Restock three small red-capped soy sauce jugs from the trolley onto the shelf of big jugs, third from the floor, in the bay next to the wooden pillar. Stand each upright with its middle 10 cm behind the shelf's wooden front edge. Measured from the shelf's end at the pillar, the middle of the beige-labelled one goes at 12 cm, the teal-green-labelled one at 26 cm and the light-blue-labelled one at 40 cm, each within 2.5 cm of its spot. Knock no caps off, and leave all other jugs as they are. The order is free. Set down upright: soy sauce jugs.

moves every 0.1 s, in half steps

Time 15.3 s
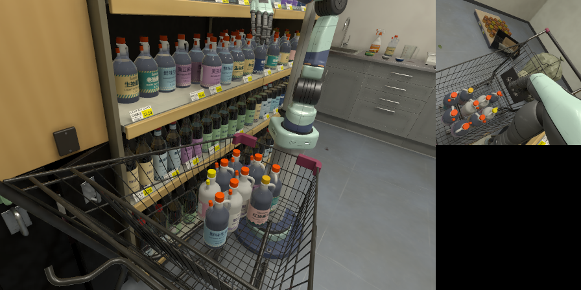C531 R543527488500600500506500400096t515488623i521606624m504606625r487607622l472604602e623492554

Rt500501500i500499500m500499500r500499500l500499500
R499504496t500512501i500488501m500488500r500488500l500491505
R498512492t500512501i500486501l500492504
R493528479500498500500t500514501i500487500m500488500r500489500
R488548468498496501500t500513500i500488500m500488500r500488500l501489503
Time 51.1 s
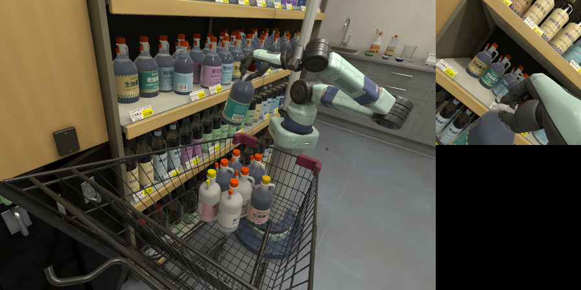C531 R528555467450581531428442537001t519540624i526552626m504561623r488564621l472556609e661572450

R370440534507512517500
R376444532507512517500i497485493m500498499l504499499e372486455
R383448529507512515500t497519492i498482493m500499500l505499499
R397452525504510513500
R411458523504508511500i497484493l505500499
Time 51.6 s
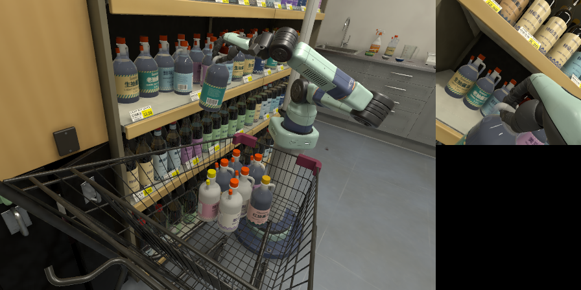C531 R504545473446575538437434541000t517542623i522553626m504559623r488564621l472556608e635568442

R430464516503506510500t496520491r500498500l505501499
R447472513504506507500
R465480509504504505500i497486494l505502500
R481488506r500497499l505502500
R492492502
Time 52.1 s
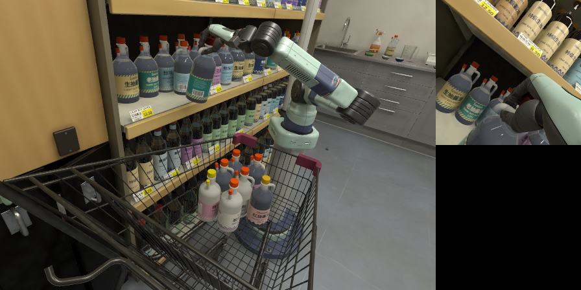C531 R491540477444571542443430542000t515542623i520553626m504559623r487563621l472558608e623567440

R498494501501500502500i499484493
hold
Ri500483492l505502500
hold
R502494499502500499500t498520492i499484493
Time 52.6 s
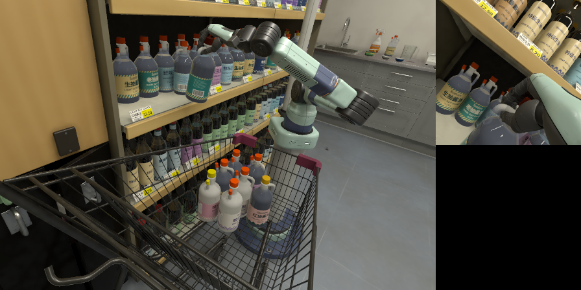C531 R491540477443571542443429542000t515541623i525551625m504559623r487563621l472559609e623567440

Rt497521491i494492497l505501499
R497494503
R491494505i495489495
R479494513i497484493l505503500
R467494521502500499500
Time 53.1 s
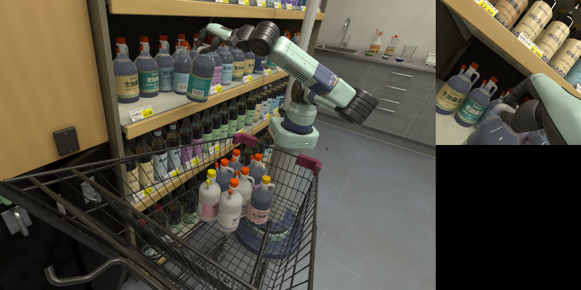C531 R489539478443571542443429542000t515541623i523552626m504559623r487563621l473560608e621566440

R450494533i497486494
R436494544i496487494e438482503
R425494554501500497500t498520491l505502500
R419496560
R415494563
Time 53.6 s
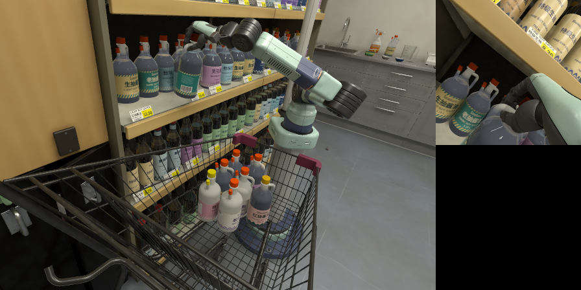C531 R476539487444572542442430542000t516541623i524552625m504559623r487563621l473561608e609561442

R415494563499500498500
R420494559
R427494555499500498500
R439498545499500496500t499520492i496486494r501497499l504502500
R451502537496500495500
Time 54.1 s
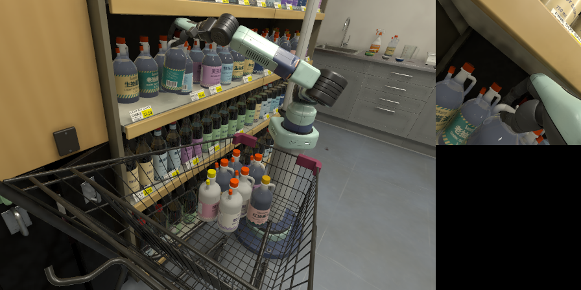C531 R460539499446573542441432543000t516541623i523552625m504559623r487563621l473562609e593554446

R462512527492500490500
R471522522489500485500
R480528515487500479500
R483532514487500479500
R488532508489500480500e479476519
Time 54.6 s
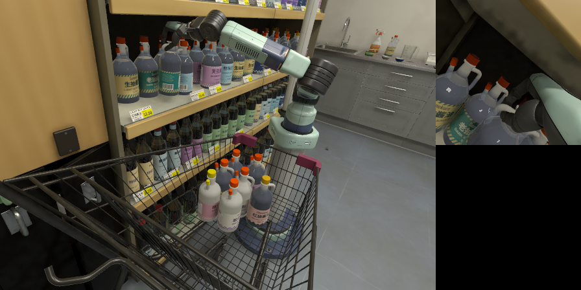C531 R454545504454581535435442549000t515541624i522552626m504559623r488563621l473562609e587547451

R491528505493500485500
R491522497498500488500
R488518489505500490500
R481514481510500486500
R474508473514500485500
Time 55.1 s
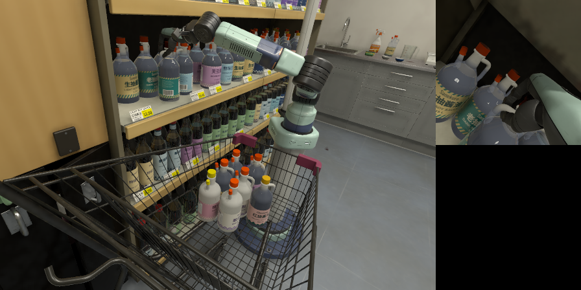C531 R451551503461586535430448549000t515541624i522552626m504559623r488563621l473562609e583547453

R472504473516500484500t501519492i498485493
R475502474514500485500
R484500482511500488500
R490498489
R496496493504500494500
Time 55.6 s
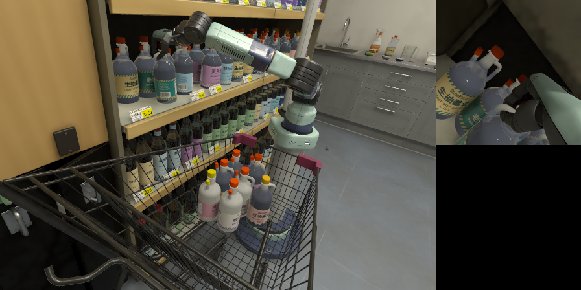C531 R447553499469586541426451545000t516542623i520552625m504559623r488563621l473562609e577549455

hold
hold
R502494499
hold
hold
